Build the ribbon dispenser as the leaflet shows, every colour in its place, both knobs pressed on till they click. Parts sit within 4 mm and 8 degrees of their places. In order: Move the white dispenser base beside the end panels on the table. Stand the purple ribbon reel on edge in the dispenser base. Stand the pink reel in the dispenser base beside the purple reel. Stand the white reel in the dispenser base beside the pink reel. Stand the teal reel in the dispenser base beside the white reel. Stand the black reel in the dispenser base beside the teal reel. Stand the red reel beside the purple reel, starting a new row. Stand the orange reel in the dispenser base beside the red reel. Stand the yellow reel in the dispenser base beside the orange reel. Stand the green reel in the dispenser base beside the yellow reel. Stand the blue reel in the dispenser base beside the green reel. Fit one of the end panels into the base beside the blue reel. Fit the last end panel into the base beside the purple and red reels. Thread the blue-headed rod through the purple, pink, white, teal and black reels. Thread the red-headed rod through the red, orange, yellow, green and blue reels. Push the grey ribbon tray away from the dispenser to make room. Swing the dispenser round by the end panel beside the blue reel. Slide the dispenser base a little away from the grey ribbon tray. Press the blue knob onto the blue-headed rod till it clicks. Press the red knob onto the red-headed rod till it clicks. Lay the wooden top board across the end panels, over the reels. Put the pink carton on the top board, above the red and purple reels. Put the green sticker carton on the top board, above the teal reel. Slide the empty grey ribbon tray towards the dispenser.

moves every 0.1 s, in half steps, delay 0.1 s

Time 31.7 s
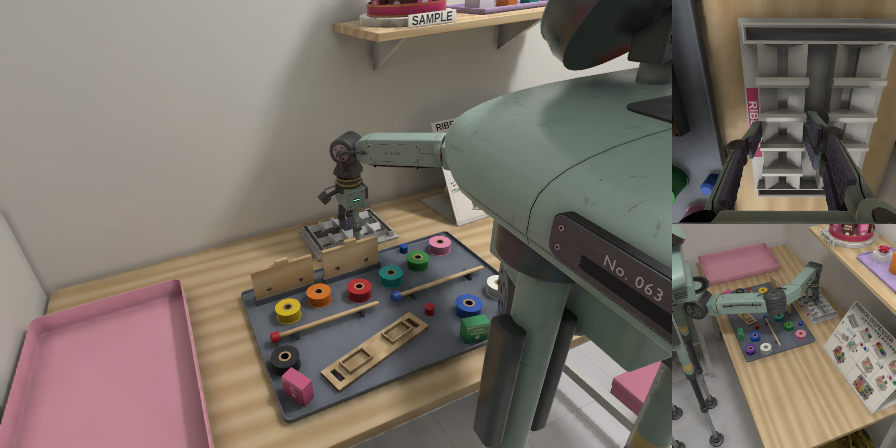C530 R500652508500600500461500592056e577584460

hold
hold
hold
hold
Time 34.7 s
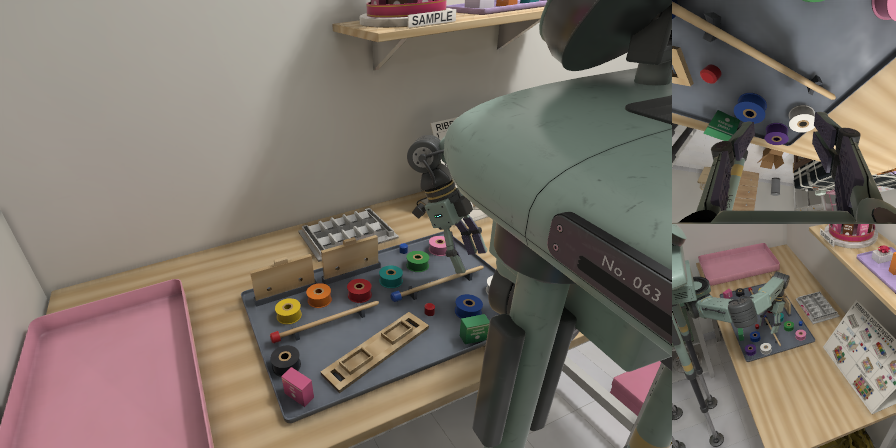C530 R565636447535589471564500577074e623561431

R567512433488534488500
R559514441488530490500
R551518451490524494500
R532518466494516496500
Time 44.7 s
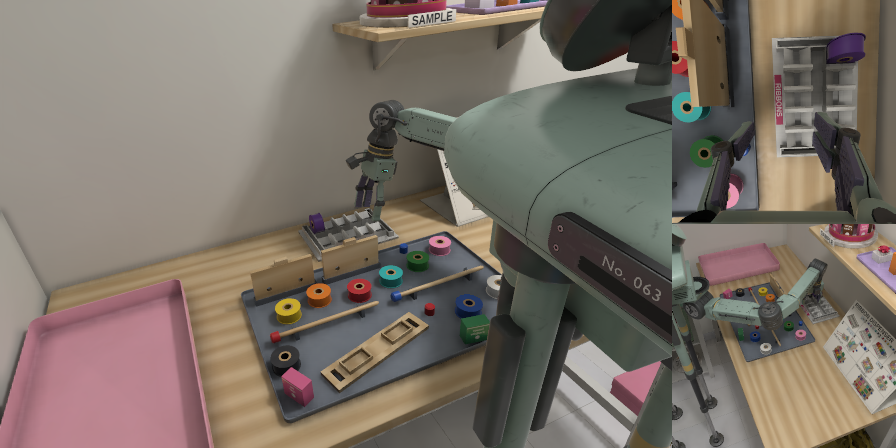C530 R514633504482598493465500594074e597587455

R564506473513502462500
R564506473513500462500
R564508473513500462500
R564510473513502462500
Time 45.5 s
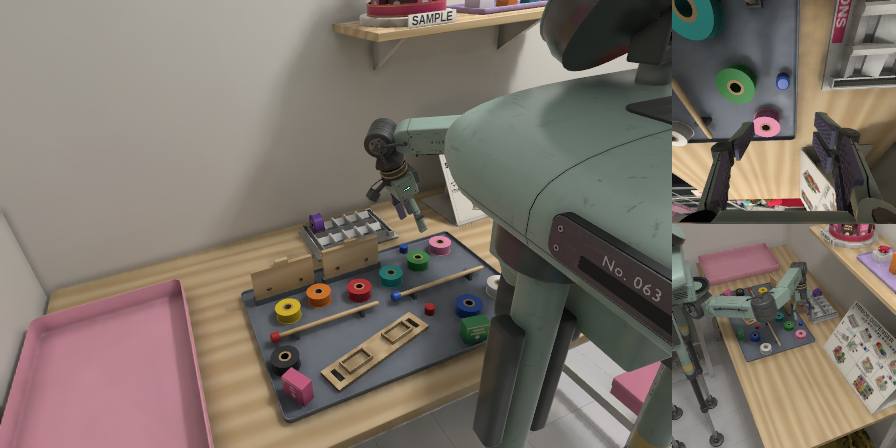C530 R542636493536592513467499594074e603571449

R548520481508502472500
R532520488506500480500
R518516494502500490500
R508510498500500496500
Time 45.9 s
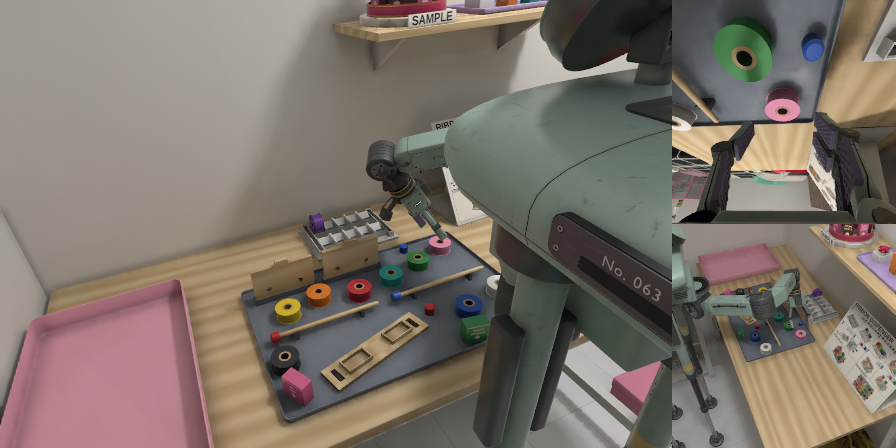C530 R552640489553583518467500595074e602568449

hold
hold
hold
R502508502
R504516502
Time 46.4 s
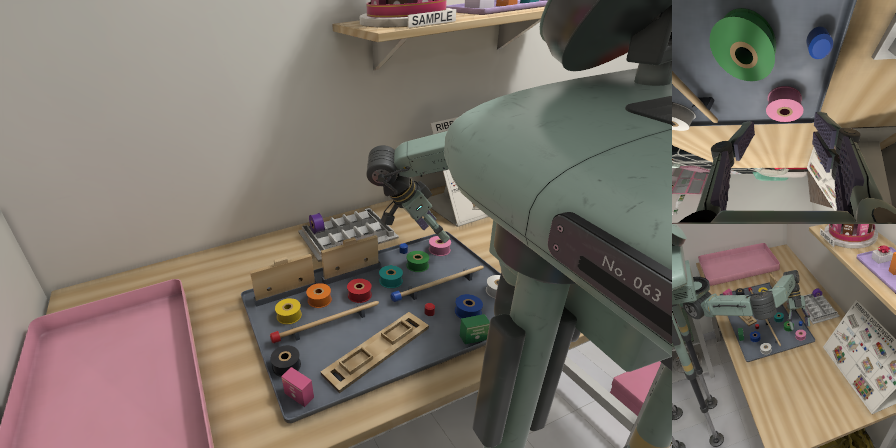C530 R553642489554582519467500595074e602569449

R506528502
R508536504
R508538504
R508532502
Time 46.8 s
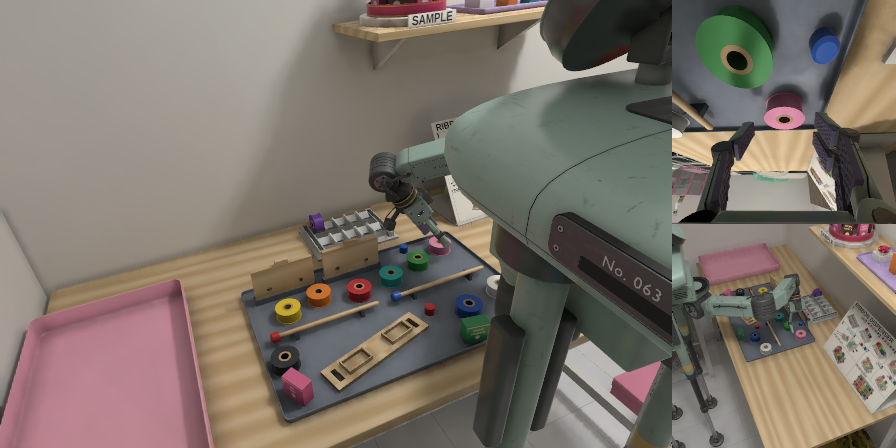C530 R554647490554582518468500595074e603571449

R506524502
R504516502
hold
R502502500
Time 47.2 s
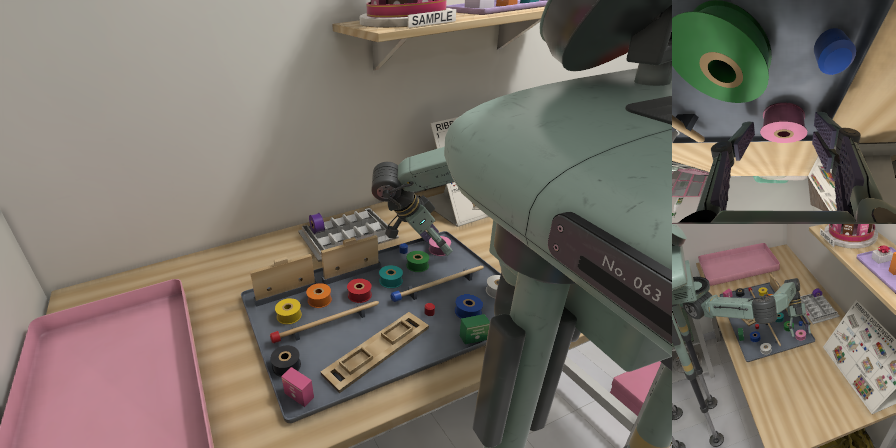C530 R556652490554582518468500595074e603574450

R500500500500500500470
R500500500
hold
hold
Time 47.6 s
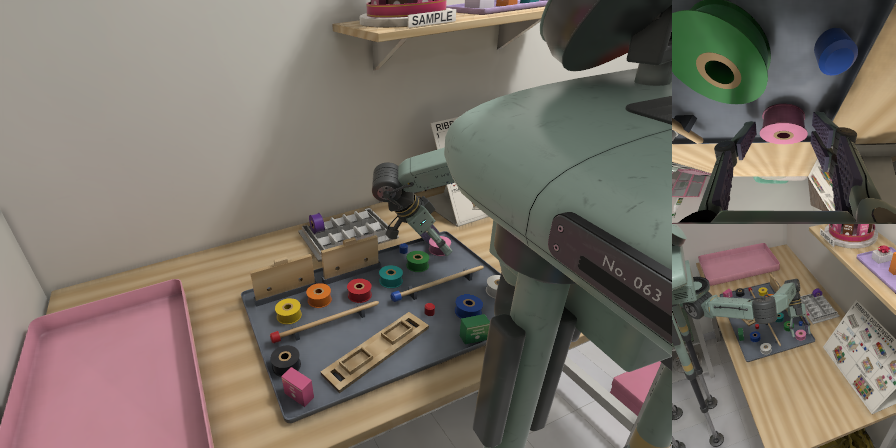C530 R556653490554582518468500595067e603574450

hold
hold
hold
hold
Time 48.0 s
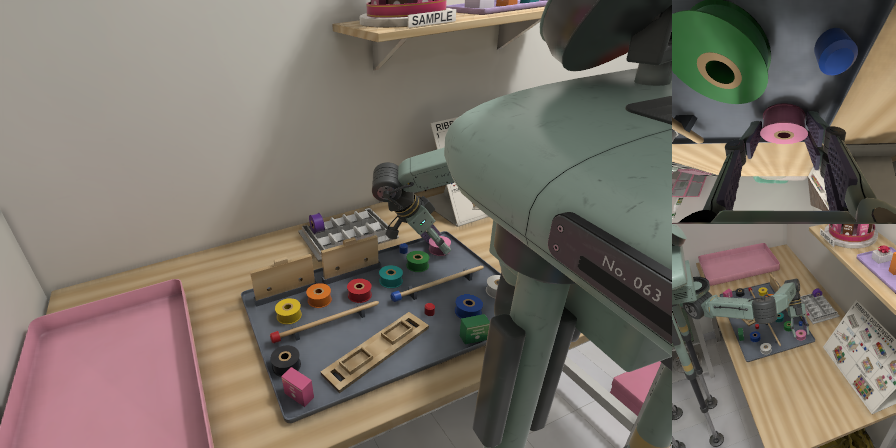C530 R556653490554582518468500595055e603574450

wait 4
R502502500
hold
hold
hold
R502488500
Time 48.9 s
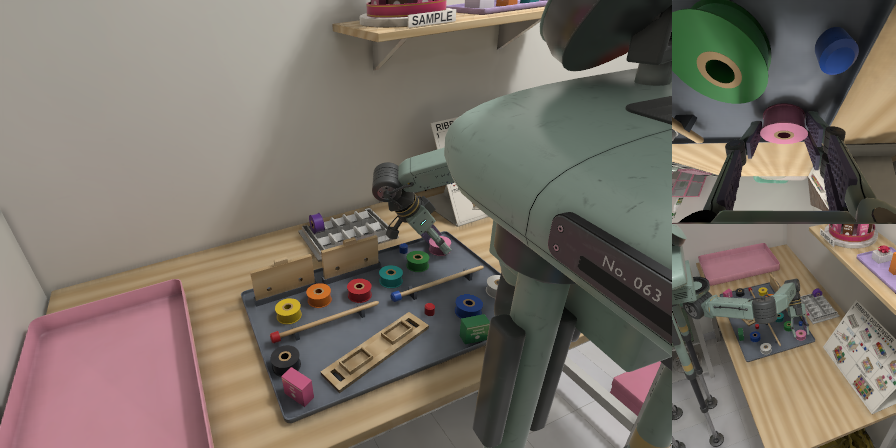C530 R556653490554582518467500595055e603574450

R500474500e508492494
R494454502500500504500
R488444506498500508500
R474446514494500518500
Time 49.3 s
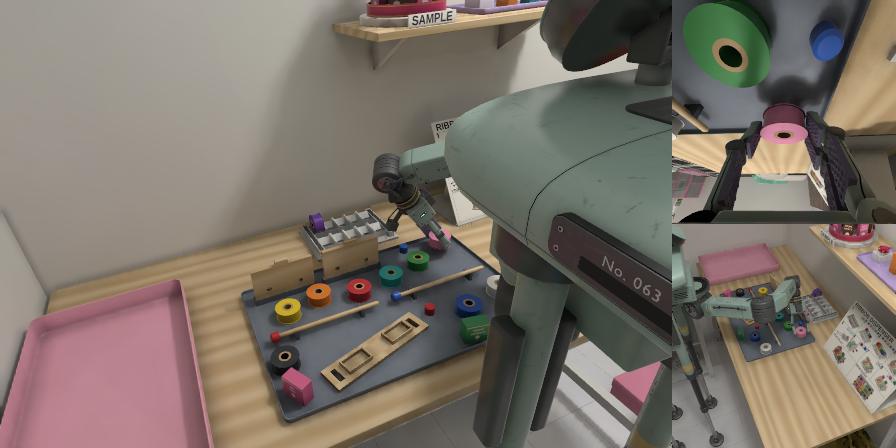C530 R555646490553583518467500594055e604572449

R458458521490500526500
R446470527488498534500
R442476529488498536500
R440478529487498538500
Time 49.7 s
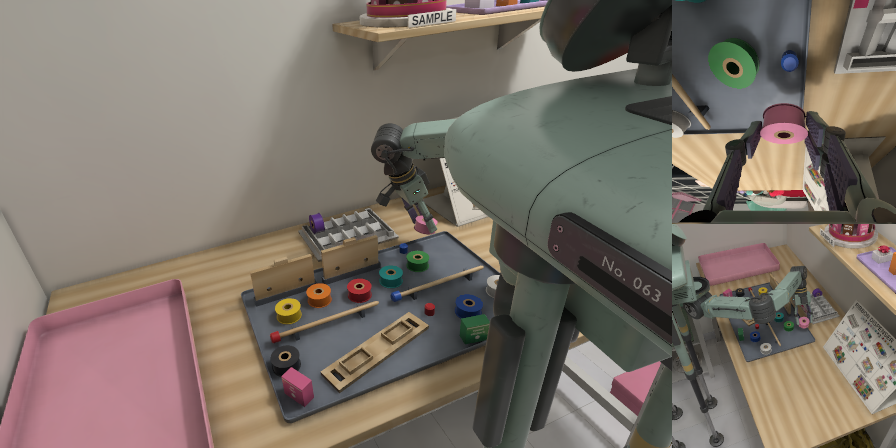C530 R546637495535593512467501594055e605571448

R438480529487498538500
R440482529489498538500
R440484529487498540500
R442486529487498538500
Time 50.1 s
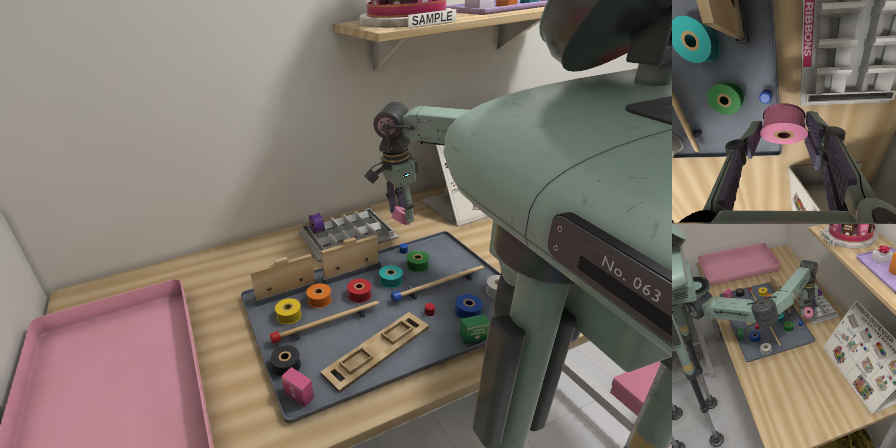C530 R533633501508600503465500594055e604576450

R440486529487498538500
R440488529487500538500
R440488527487500538500
R442490529487498538500
